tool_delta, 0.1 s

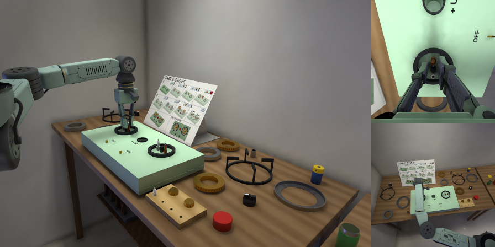R -241 335 1015, 0 100 0, -76 0 -65, 20. Base. Camera 445, 1 31 95, 100 -3 0

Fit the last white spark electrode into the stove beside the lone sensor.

R506503474 B500500500
